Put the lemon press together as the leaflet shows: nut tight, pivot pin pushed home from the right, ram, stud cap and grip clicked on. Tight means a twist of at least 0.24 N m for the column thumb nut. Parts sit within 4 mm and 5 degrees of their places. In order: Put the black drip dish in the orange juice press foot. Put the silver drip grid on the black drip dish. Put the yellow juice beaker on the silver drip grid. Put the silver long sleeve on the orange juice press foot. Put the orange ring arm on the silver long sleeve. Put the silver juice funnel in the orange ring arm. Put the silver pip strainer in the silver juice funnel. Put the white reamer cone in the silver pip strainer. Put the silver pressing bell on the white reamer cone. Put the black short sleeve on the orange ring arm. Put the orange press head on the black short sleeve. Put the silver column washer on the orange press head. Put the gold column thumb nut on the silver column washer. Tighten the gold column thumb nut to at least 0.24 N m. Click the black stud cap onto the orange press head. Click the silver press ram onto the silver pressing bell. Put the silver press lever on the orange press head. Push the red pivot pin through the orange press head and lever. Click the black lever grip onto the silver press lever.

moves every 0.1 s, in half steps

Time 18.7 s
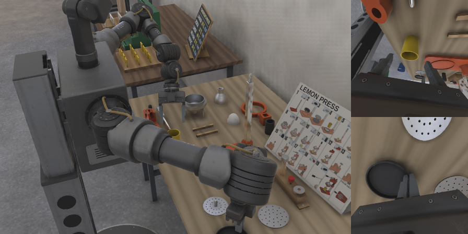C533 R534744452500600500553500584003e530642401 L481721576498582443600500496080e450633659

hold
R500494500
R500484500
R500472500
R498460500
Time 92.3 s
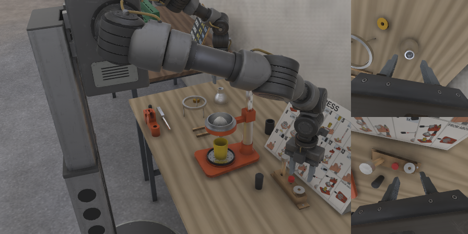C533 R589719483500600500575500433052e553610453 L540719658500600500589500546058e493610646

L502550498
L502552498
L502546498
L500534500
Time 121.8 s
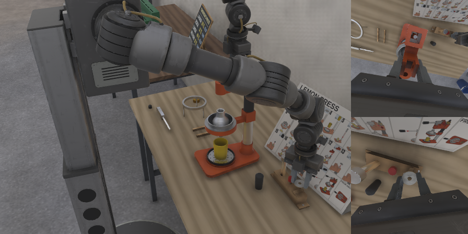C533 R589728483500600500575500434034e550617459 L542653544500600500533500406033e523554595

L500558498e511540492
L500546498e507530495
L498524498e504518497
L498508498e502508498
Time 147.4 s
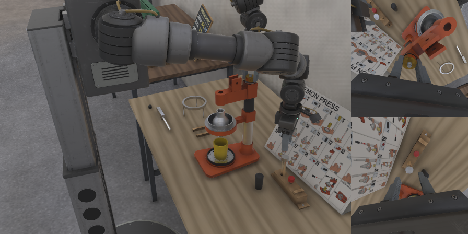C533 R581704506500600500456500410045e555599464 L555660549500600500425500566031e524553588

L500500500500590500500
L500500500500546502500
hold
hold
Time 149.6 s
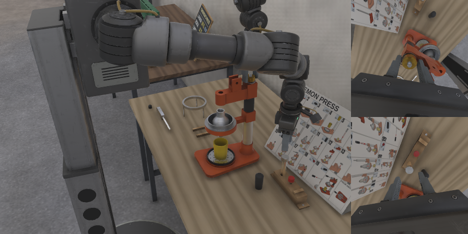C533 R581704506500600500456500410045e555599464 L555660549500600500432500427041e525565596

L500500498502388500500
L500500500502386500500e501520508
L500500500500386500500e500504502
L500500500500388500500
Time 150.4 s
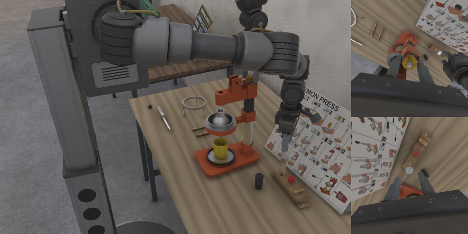C533 R581704506500600500456500410045e555599464 L555660549500600500570500429041e526568596

L500500500500388500500e500494498
L498500500500386500500
L500498500500388500500e500494498
L500500500500388500500
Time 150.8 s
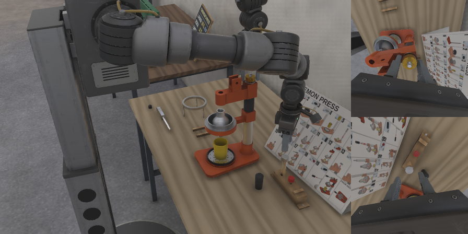C533 R581704506500600500456500410045e555599464 L555660549500600500600500503041e526568596

L500500500500388500500e500496498
L498500500500386500500
L500498500500388500500e500494498
L500500500500388500500
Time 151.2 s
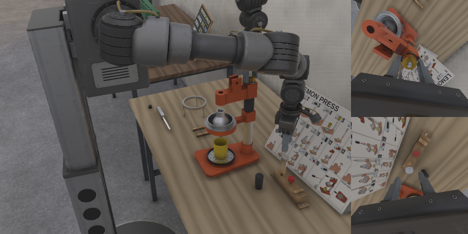C533 R581704506500600500456500410045e555599463 L555660549500600500567500575041e525568596

L500500500500388500500e501510504
L498500500500410500500e500508502
L500500500500454500500
hold
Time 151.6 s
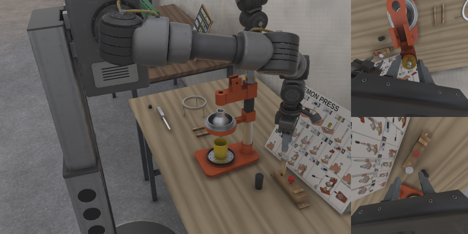C533 R581704506500600500456500410045e555599464 L556660549500600500513500599041e526569597

hold
L498500500500500500481
hold
hold
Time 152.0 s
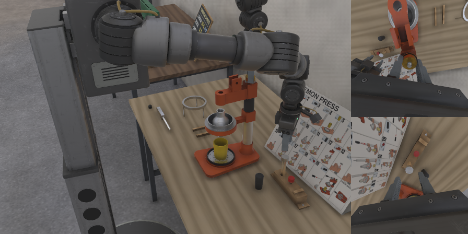C533 R581704506500600500456500410045e555599464 L555660549500600500512500599033e526569597

hold
hold
hold
L500500500500524500500
L500500500500568500500
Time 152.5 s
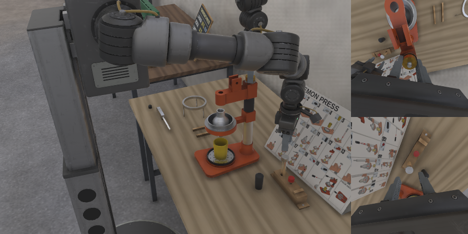C533 R581704506500600500456500410045e555599464 L555660549500600500524500597032e526569597

L500500500500602500500e498472490
L500500500500612500500
L500500500500612500500
L500500500500612500500
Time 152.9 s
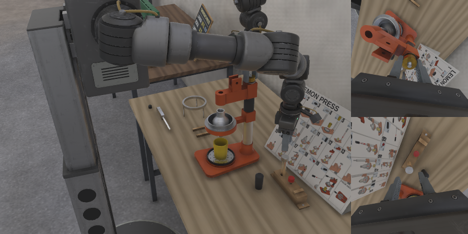C533 R581704506500600500456500410045e555599464 L555660549500600500586500550032e525564595

L500500500500614500500e497470482
L500500500500614500500
L500500500500614500500
L500500500500612500500e497472480
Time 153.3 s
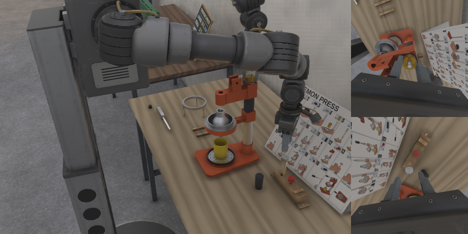C533 R581704506500600500456500410045e555599464 L555660549500600500596500471032e525558592

L500500500500612500500
L500500500500614500500e498488490
L500500500500614500500e500498498
L500500500500612500500e500500500
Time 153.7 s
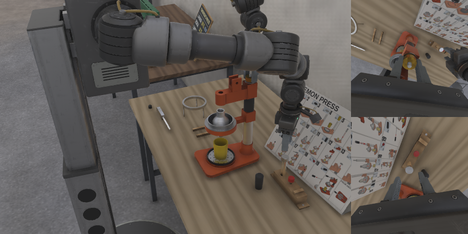C533 R581704506500600500456500410045e555599464 L555661549500600500545500410031e524555589

L500500500500612500500e500500500
L500500500500614500500e500498498
L500500500500614500500e500502502
L500500500500614500500e500502502
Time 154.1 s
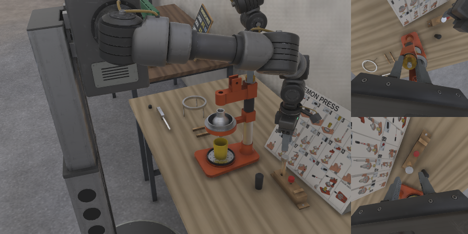C533 R581704506500600500456500410045e555599464 L555661549500600500466500406031e524555589

L500500500500614500500e500500500
L500500500500614500500e500500500
L500500500500614500500e500498498
L500500500500614500500e500502502
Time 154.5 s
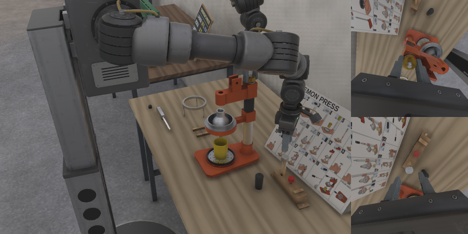C533 R581704506500600500456500410045e555599464 L555661549500600500408500462031e524554589

L500500500500614500500e500502502
L500500500500612500500e500500500
L500500500500614500500e500500500
L500500500500614502500
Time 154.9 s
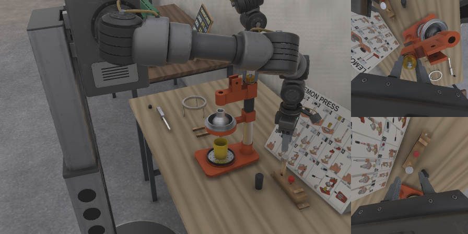C533 R581704506500600500456500410045e555599464 L555661549500600500409500541031e524555589

L500500500500614502500
L500500500500612500500
L500500500500590500500
L500500500500546500500
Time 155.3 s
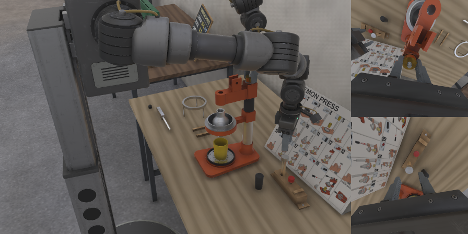C533 R581704506500600500456500410045e555599464 L555661549500600500456500590031e523551586

hold
hold
L500500500500500500510
hold
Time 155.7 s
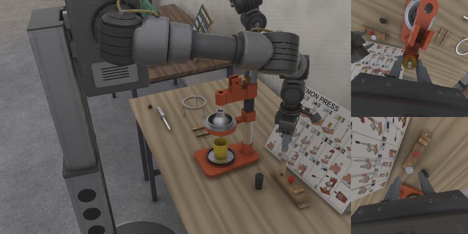C533 R581704506500600500456500410045e555599464 L555661549500600500458500591040e523550585

hold
hold
L500498500500492500500
L500498500500454500500
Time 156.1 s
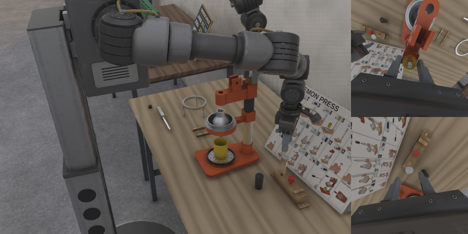C533 R581704506500600500456500410045e555599464 L556660549500600500453500588041e523550585

L498500500500414500500
L498502500500392500500
L500500502500388500500
L500500502500386500500
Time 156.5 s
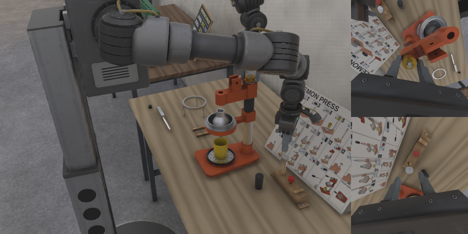C533 R581704506500600500456500410045e555599464 L555661549500600500405500531041e524555590

L500500500500386500500
L500500498500386500500
L500500498502386500500
L498500500502388500500
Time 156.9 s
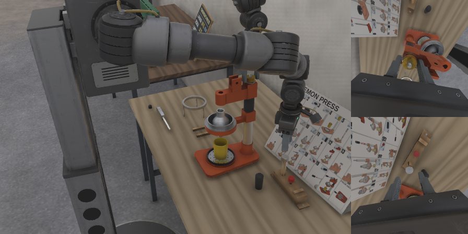C533 R581704506500600500456500410045e555599464 L555661549500600500413500451041e525561593

L500500500500388500500
L500500500500388500500
L500500500500388500500
L498500500500386500500e501512504
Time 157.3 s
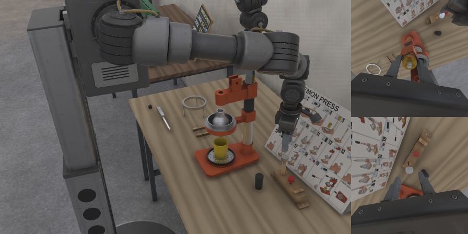C533 R581704506500600500456500410045e555599464 L555661549500600500475500403041e526567596

L500500500500386500500e500500500
L500498500500388500500e500496498
L500498500502386500500e500504502
L498500500502386500500e500498500
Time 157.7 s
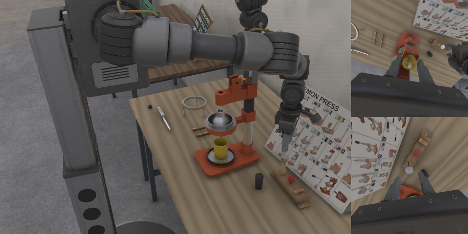C533 R581704506500600500456500410045e555599464 L555660549500600500554500416041e526568596

L500500500500388500500e500498500
L500500500500386500500e500498500
L500500500500386500500e500502500
L500500500500388500500e500496498
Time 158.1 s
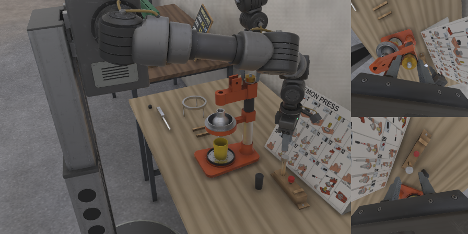C533 R581704506500600500456500410045e555599464 L555661549500600500598500481041e526568596

L500500500500386500500
L500498500500386500500e500500500
L498500500500388500500e500500500
L498500500500386500500e500494498
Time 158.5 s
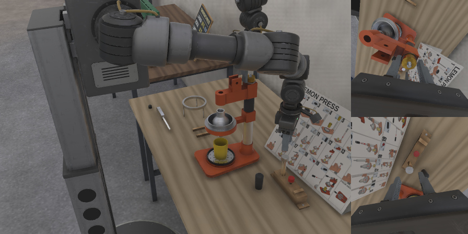C533 R581704506500600500456500410045e555599464 L555661549500600500581500559041e526568596

L498500500500388500500e500500500
L500500500500386500500
L500500500500394500500e500506502
L500500500500432500500
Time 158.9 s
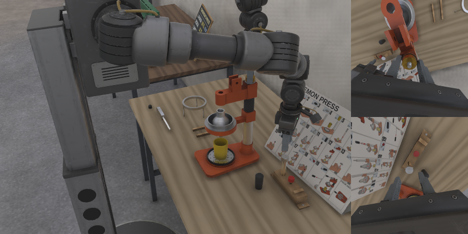C533 R581704506500600500456500410045e555599464 L556661549500600500517500598041e526569597

L500498500500474500500e499488496
hold
L500500498500500500481
L500500500
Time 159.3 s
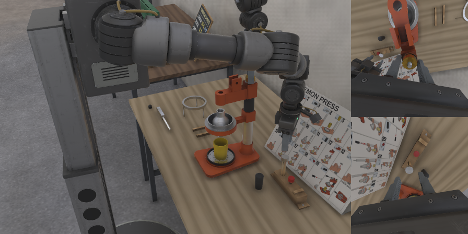C533 R581704506500600500456500410045e555599464 L555661549500600500512500599034e526567596

hold
hold
L500500500500508500500
L500500500500546500500
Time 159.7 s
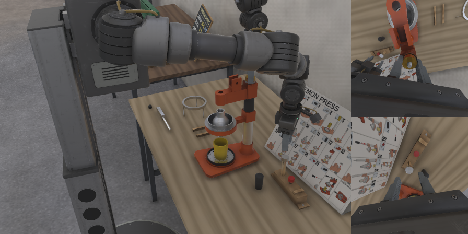C533 R581704506500600500456500410045e555599464 L555661549500600500518500598032e526567596

L500500500500588500500
L500500500500608500500
L500500500500612500500e498470486
L500500500500612500500
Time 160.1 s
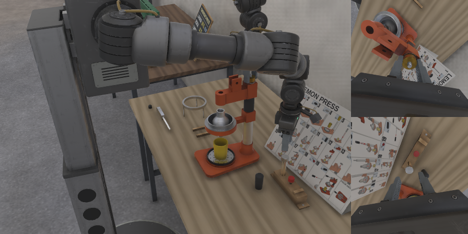C533 R581704506500600500456500410045e555599464 L555661549500600500581500558032e525563594

L500500500500614500500
L500500500500614500500e497472482
L500500500500614500500
L500500500500614500500
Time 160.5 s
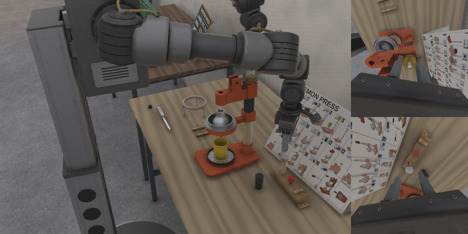C533 R581704506500600500456500410045e555599464 L555661549500600500598500480032e525557591

L500500502500612500500
L500500502500612500500e498488490
L500500502500614500500e500500498
L500500500500614500500e500500500
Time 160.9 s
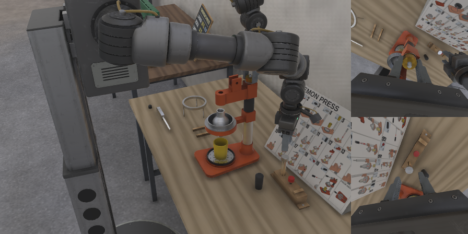C533 R581704506500600500456500410045e555599464 L555661549500600500553500415032e524555589

L500500500500614500500e500500500
L500500500500612500500e500502502
L500500500500612500500
L500500500500612500500e500500500
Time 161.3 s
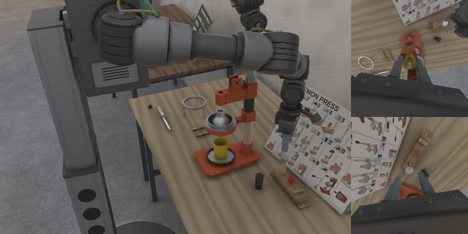C533 R581704506500600500456500410045e555599464 L555661549500600500474500403032e524555589

L500500500500614500500e500502502
L500500500500614500500e501504504
L500500500500612500500e500502502
L500500500500612500500
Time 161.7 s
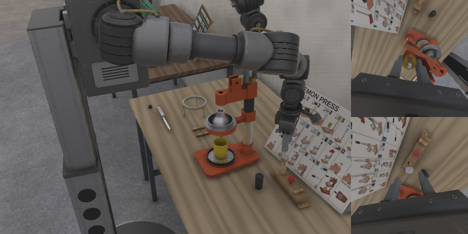C533 R581704506500600500456500410045e555599464 L555661549500600500412500453032e524555589

L500500500498614500500e500502502
L500500500500614500500e500502502
L500500500500612500500e500502502
L500500500500612500500e500502502
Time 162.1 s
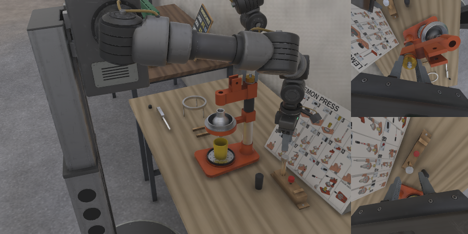C533 R581704506500600500456500410045e555599464 L555661549500600500405500532031e524555589

L500500500500612500500
L500500500500614500500e498488488
L500500500500608502500
L500500500500568502500
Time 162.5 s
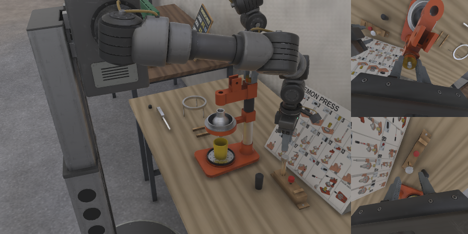C533 R581704506500600500456500410045e555599464 L555661549500600500454500589031e524553587

L500500500500526500500
hold
hold
L500500500500500500510
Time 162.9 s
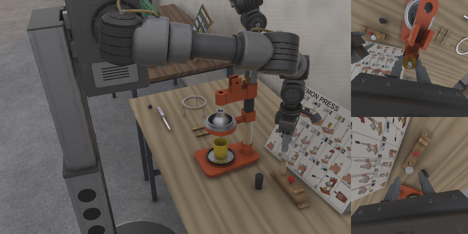C533 R581704506500600500456500410045e555599464 L555661549500600500458500591031e524552587

hold
hold
hold
L498500500500492500500
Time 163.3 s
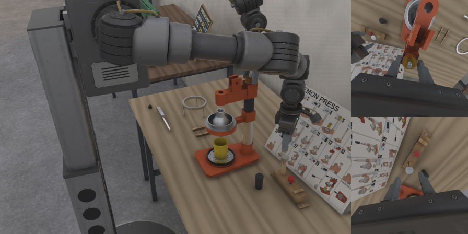C533 R581704506500600500456500410045e555599464 L556661549500600500458500591041e524552587

L498500500500454500500
L500498500500412500500
L500498500500392500500
L500500500500388500500
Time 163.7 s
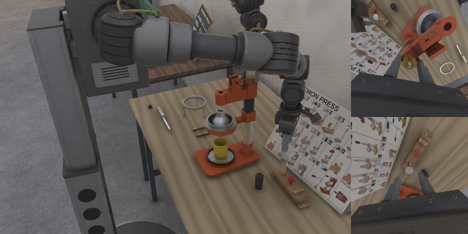C533 R581704506500600500456500410045e555599464 L555661549500600500413500550041e524556590

L500502500500388500500
L500500500500388500500
L498500500500388500500
L498500500500386500500
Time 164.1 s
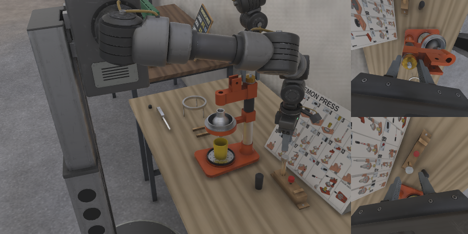C533 R581704506500600500456500410045e555599464 L555661549500600500404500471041e525562594

L500500500500386500500
L500500500500388500500
L500500500502388500500e501520508
L500500500502386500500
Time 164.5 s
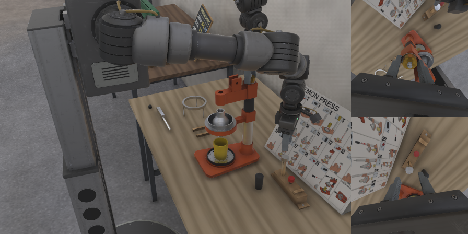C533 R581704506500600500456500410045e555599464 L555661549500600500456500410041e526567596

L500498498500386500500e500506502
L498500500500386500500e500498500
L498500500500388500500e500494498
L500500498500386500500e500500500
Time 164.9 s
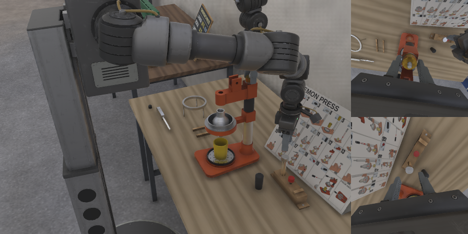C533 R581704506500600500456500410045e555599464 L555661549500600500535500406041e526568596

L500500500500388500500e500496498
L500500500500388500500
L500500500500388500500e500500500
L500500500500388500500e500498500
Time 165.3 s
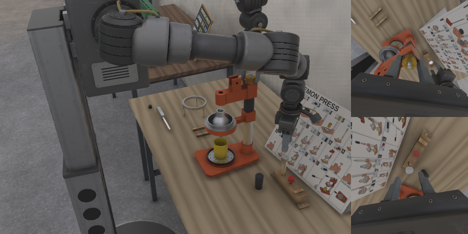C533 R581704506500600500456500410045e555599464 L556661549500600500592500462041e526568597

L500498500502388500500e501496494
L498500500500386502500e500500500
L498500500500388500500e500496498
L500500500500386500500e500502500
